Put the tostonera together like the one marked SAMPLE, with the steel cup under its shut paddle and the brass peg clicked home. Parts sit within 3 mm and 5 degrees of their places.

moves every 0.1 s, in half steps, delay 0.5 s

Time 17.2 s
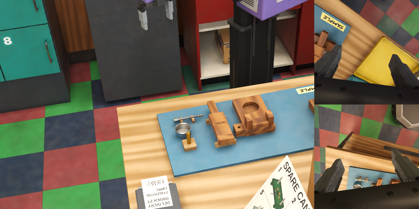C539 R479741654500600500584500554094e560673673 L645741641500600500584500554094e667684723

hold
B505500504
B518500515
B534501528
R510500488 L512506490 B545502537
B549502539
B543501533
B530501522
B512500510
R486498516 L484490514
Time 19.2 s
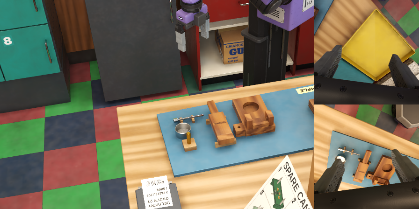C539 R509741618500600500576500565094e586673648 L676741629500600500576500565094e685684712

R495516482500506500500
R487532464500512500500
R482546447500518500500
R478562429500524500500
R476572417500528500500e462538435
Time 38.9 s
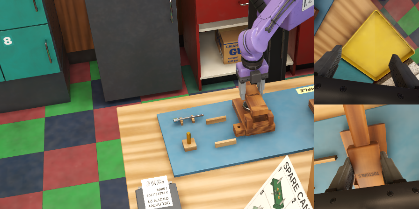C539 R555783595500600500599500517051e609684641 L675741629500600500576500565094e685684712

R500512500e502508492
R502514500
R502514500
R502514500
R500512502
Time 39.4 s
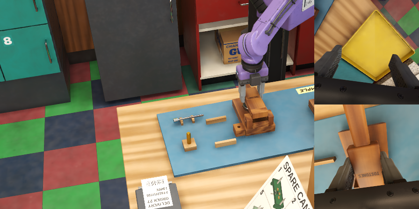C539 R555786594500600500599500516051e609685640 L675741629500600500576500565094e685684712

R500514502
R500514502
R500512500
R500508500
hold
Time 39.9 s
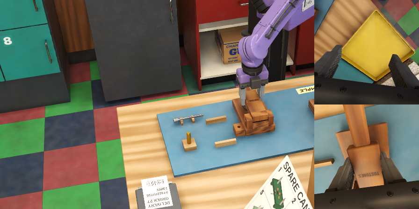C539 R555789594500600500599500516051e609687638 L675741629500600500576500565094e685684712

hold
hold
hold
R500500502500500500521
hold
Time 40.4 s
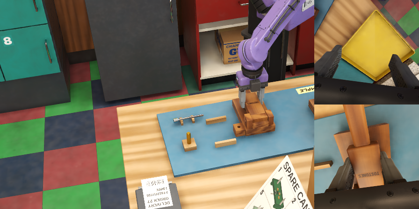C539 R555792594500600500599500516051e608687637 L675741629500600500576500565094e685684712

hold
hold
hold
hold
hold
R500486500
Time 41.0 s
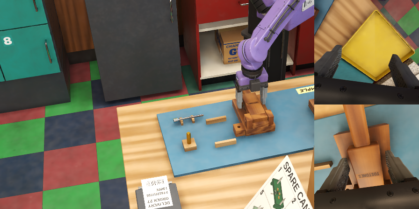C539 R555792594500600500599500516072e608687637 L675741629500600500576500565094e685684712

R498472500500498500500
R490456498500494500500
R478452497500486500500e494486512
R460462497500474500500e478490499
R444480496500464500500e464494485
R434494494500456500500
R430500492500454500500
R428502492500452500500
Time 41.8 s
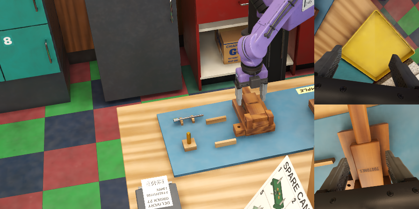C539 R554787594500600500598500518072e608686639 L675741629500600500576500565094e685684712

R428502494500452500500
R428502494500452502500
R428502492500452502500e443504478
R428504492500452502500e443506478
R428502492500452500500e441508482
